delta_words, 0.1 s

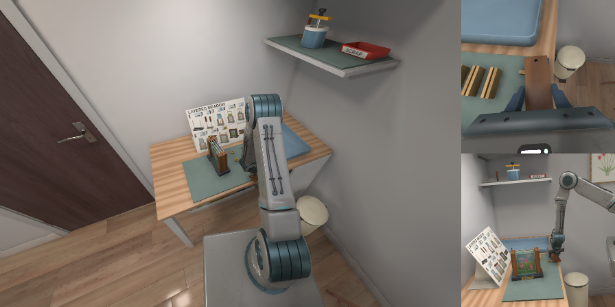R 198 776 553, 51 79 35, 57 0 -82, 53. Camera 810, 0 74 67, 100 0 0

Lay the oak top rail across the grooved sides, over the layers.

R left 1 up 23 away 1 ccw 4 close 10
